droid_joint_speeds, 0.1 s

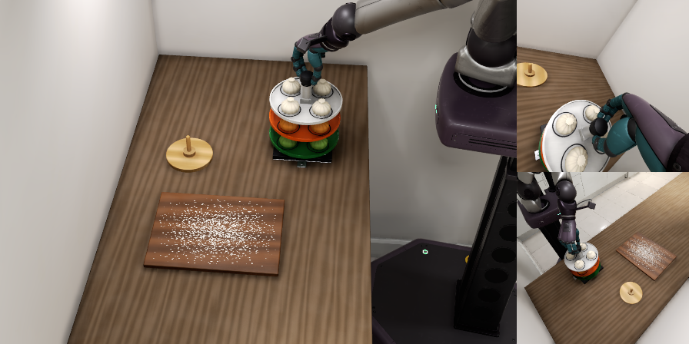R joints -77 36 -70 122 6 23 54, 468 49 217, 0 0 -100, 75 -66 0, 31, tips 14 23 124, 23 69 125, 7 69 125, -10 40 66, -21 39 59. Torso joints 815. Base. Camera 235 1464 1309, 17 -69 -71, -97 -24 0

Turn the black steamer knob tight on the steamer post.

[0.13, 0.82, -0.20, -0.70, 0.50, 1.55, 1.27, 0.72, 0.002, -0.018, 0.001, -0.002, -0.018, 0.000, 0.003, -0.019, 0.000, 0.000, 0.000, 0.000, 0.000, 0.000, 0.000, 0.001, 0.000, 0.000, 0.00]
